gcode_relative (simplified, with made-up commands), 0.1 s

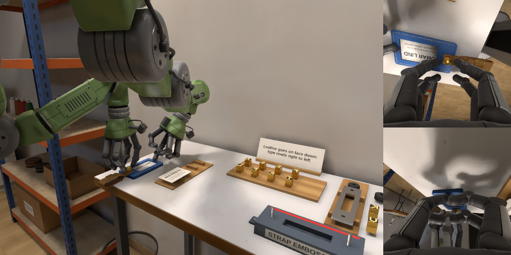R 432 93 23, -50 29 -81, -28 -95 -16, 0, tips 0 0 147, 18 11 109, -18 11 108, -18 -11 109. L 318 115 32, 0 1 -100, -98 -20 -1, 24, tips 19 20 146, 18 -20 146, -18 -20 147, -18 20 146. Base. Camera -103 -476 336, 76 59 -27, 61 -79 -1

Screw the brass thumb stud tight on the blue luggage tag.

T2 G91 G1 X0.3 Y-0.5 Z-0.8 A-0.3 B-0.1 C0.2 S15.9
T2 M100 (thumb) 0.0 -1.0 0.0
T2 M100 (index) 0.0 1.1 0.0
T2 M100 (middle) 0.0 1.2 0.0
T2 M100 (ring) 0.0 -1.5 0.0
